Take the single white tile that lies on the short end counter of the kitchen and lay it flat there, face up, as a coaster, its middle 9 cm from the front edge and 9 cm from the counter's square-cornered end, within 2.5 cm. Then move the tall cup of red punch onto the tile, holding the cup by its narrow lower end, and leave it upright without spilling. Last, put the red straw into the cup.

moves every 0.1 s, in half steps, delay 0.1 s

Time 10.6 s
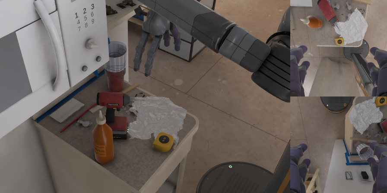C542 R531651590500600500440500420151t522413676i522587676m478587676r478413676e633604614 L515662482500600500560500580151t522588676i522412676m478412676r478588676e580612399

hold
R500506500 L500504500
R500518500e500518500 L500518500e500518500
R500534500e500536500 L500536502e500536500
R500546500e500544502 L500548502e500546500
R500550500e502544504 L500550500e500544498
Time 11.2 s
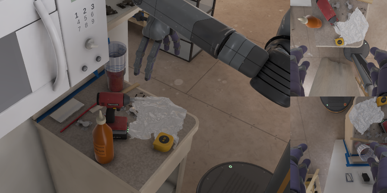C542 R531656590500600500440500420151t522413676i522587676m478587676r478413676e633608614 L515668482500600500560500580151t522588676i522412676m478412676r478588676e579616399

R500546502e502542502 L500544500e500542498
R502538502e500540500 L502538500e500540500
R502526500e500536496 L502528500e502536502
R502512500e500522496 Le502522502
hold
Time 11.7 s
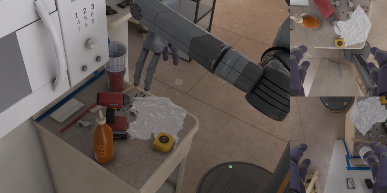C542 R531667590500600500440500420151t522413676i522587676m478587676r478413676e633619614 L515679482500600500560500580151t522588676i522412676m478412676r478588676e580628399

hold
hold
R500502500
hold
hold
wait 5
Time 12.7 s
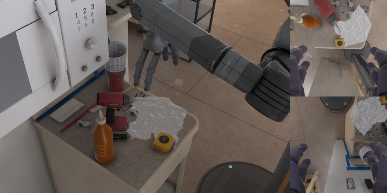C542 R531667590500600500440500420151t522413676i522587676m478587676r478413676e633620614 L515678482500600500560500580151t522588676i522412676m478412676r478588676e580628399

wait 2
Lt500509496i500501499m500501499r500509496
Lt500522488i500511503m500511503r500517492
Lt500524485i500518505m500518505r500517491
Lt500518488i500518504m500518504r500517490
Li500518504m500518504r500516490
Li500519503m500519503r500512492
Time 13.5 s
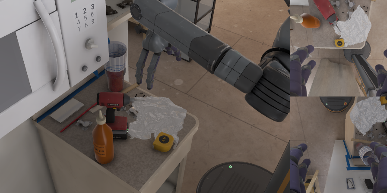C542 R531667590500600500440500420151t522413676i522587676m478587676r478413676e633620614 L515678482500600500560500580151t522614661i522430680m478430680r478608665e580628399

Lt500503498i500519502m500519502r500507495
Li500519501m500519501
Li500518500m500518500
Li500518499m500518499r500501499
Li500518498m500518498
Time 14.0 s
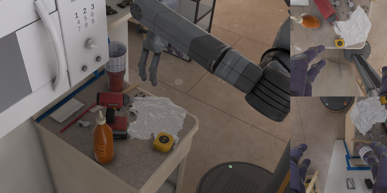C542 R531667590500600500440500420151t522413676i522587676m478587676r478413676e633620614 L515678482500600500560500580140t522617658i522458683m478458683r478618659e580628399

Li500518497m500518497
L502502500t500500501i500518496m500518496
L510510498506498506500t500499501i500517495m500517495
L518520498512496512500t500500501i500517494m500517494
L528528496516494516500t500502499i500517494m500517494e566520467
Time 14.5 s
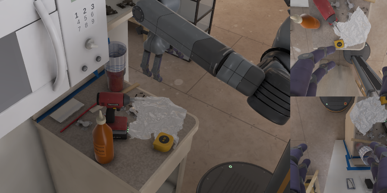C542 R531667591500600500440500420151t522413676i522587676m478587676r478413676e633620614 L516680482497600503559499580112t522617659i522485677m478485677r478618658e581630397

L532534496520494518500t500502499i500516493m500516493e584520467
L536536501522494518500t500503497i500516492m500516492
L538538505524492520500t500504497i500515491m500515491
L538546509526490518500t500503498i500514491m500514491
L540552513530490516500i500512491m500512491
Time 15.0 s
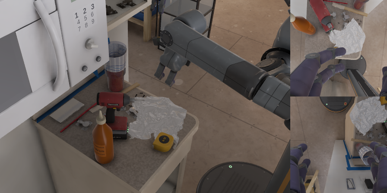C542 R531667590500600500440500420151t522413676i522587676m478587676r478413676e633620614 L525690483479595522554493584093t522622656i522510666m478510666r478618658e603638388

L538556527524484510500t500502498i500509492m500509492e564556483
L533558544516476500500t500503498i500506493m500506493e496552484
L515552556506472490500i500504494m500504494e422530489
L495542556496472486500i500503494m500503494e376498506
L483536556490474486500t500499501i500503495m500503495
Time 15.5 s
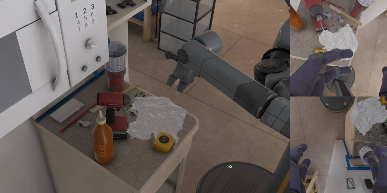C542 R531667590500600500440500420151t522413676i522587676m478587676r478413676e633620614 L532704494472591531537481591084t522625653i522521654m478521654r478618658e610651383

L481536554492476490500t500497502i500502495m500502495
L483536550492476494500i500502494m500502494
L485540544492476498500i500502495m500502495
L483546536492476502500t500498502i500502495m500502495
L478550532492478504500t500497502i500501495m500501495
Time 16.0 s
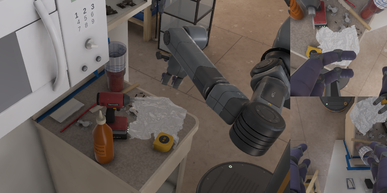C542 R531667590500600500440500420151t522413676i522587676m478587676r478413676e633620614 L527715507473595516513487598078t522622655i522525646m478525646r478619658e573651392

L476554530492478506500i500501495m500501495
L474558526490474508500i500501495m500501495
L472562524490474510500t500498500i500501494m500501494
L460566525488472512500i500501494m500501494e437600567
L448572523488470514500i500501494m500501494e449592575
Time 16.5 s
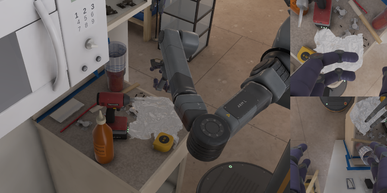C542 R531667590500600500440500420151t522413676i522587676m478587676r478413676e633620614 L519732514466594502490495599072t522618658i522527637m478527637r478619658e548677406

L430566523488468514500i500500494m500500494e459584569
L418562517488468510500i500500494m500500494e467568571
L404550513490468508500i500500495m500500495e473552564
L398540508490468508500i500500494m500500494
L396532502492470504500i500500494m500500494
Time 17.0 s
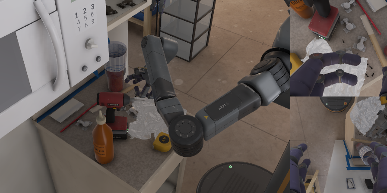C542 R531667590500600500440500420151t522413676i522587676m478587676r478413676e633620614 L498748518461590480460503592071t522617657i522527628m478527628r478619658e537698425

L392526500492470502500i500500495m500500495
L390520496494470500500i500499495m500499495e475500558
L390514492494470498500i500499495m500499495e469476558
L388508488496468498500i500499495m500499495e471472558
L388504484498468498500e475472558
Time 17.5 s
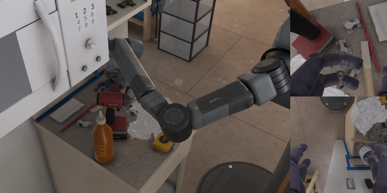C542 R531667590500600500440500420151t522413676i522587676m478587676r478413676e633620614 L469754517471588463435510575072t522617657i522526619m478526619r478619658e530701442

L396502480500472496500e479476558
L408502479502476498500i500500499m500500499
L428506483502482500500
L444508485502490500500
L468506490502496500500
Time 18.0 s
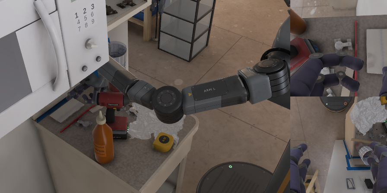C542 R531667590500600500440500420151t522413676i522587676m478587676r478413676e633620614 L446757513484589458419513557072t522617657i522526617m478526617r478619658e525697459

L486500494
hold
hold
hold
hold
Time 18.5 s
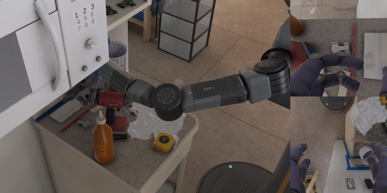C542 R531667590500600500440500420151t522413676i522587676m478587676r478413676e633620614 L443758512484589458419512557072t522617657i522526617m478526617r478619658e525696461

hold
L498498500
hold
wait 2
L492504496
L484508492
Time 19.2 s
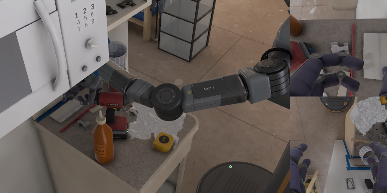C542 R531667590500600500440500420151t522413676i522587676m478587676r478413676e633620614 L443757512484589458419512557072t522617657i522526617m478526617r478619658e525696461

L482518490
L484526492
L492528496
L498526500
L500520500
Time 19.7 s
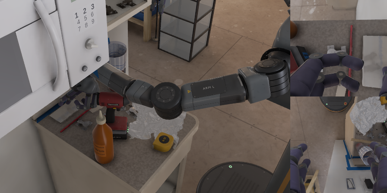C542 R531667590500600500440500420151t522413676i522587676m478587676r478413676e633620614 L439763510484589458419512557072t522617657i522526617m478526617r478619658e525697464

L500514500
L504506500500500502500
L508502500
L510500500
L512500502r500499501
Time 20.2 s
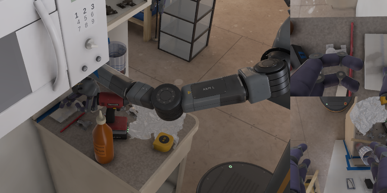C542 R531667590500600500440500420151t522413676i522587676m478587676r478413676e633620614 L439766510483589458418511557072t522617657i522526617m478526617r478619658e525698463

L514500502r500498502
L514500502
L514500502r500497503
L514500502
L512500502r500497502
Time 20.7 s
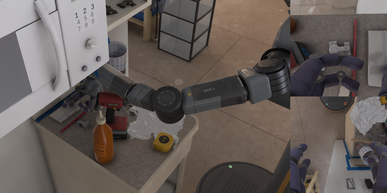C542 R531667590500600500440500420151t522413676i522587676m478587676r478413676e633620614 L443766511483589458418511557072t522617657i522526617m478526617r478619658e526699460

L510500502r500499500
L510500502r500503497
L508500500r500502498
L504490500r500501498
L500476500r500499500
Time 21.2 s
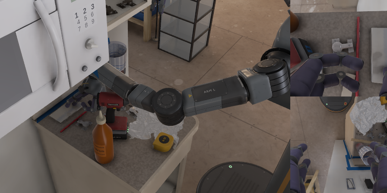C542 R531667590500600500440500420151t522413676i522587676m478587676r478413676e633620614 L446766511483589458419511557072t522617657i522526617m478526617r478620657e526699459

L500468500r500499501
L500468500
L500480500
L500492500
hold
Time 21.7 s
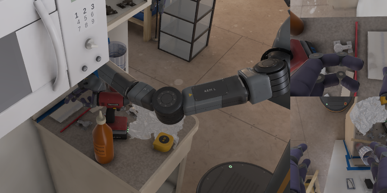C542 R531667590500600500440500420151t522413676i522587676m478587676r478413676e633620614 L446759511483589458419512557072t522617657i522526617m478526617r478619658e525697458

hold
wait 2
L502500500
L504500500
hold
hold
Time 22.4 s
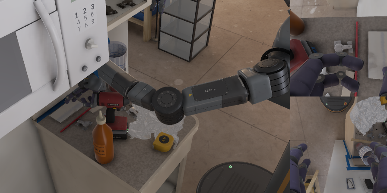C542 R531667590500600500440500420151t522413676i522587676m478587676r478413676e633620614 L446759511484589458419512557072t522617657i522526617m478526617r478619658e525697458

hold
L490500500
L478502498
L472508496
L470514496
L480520496
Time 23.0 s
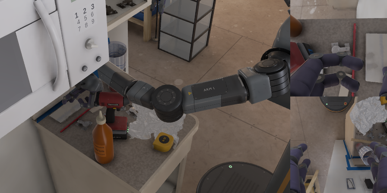C542 R531667590500600500440500420151t522413676i522587676m478587676r478413676e633620614 L442760511484589458419512557072t522617657i522526617m478526617r478619658e525696461

L490524498
L498522498
L500516500
L504508502
L508502502
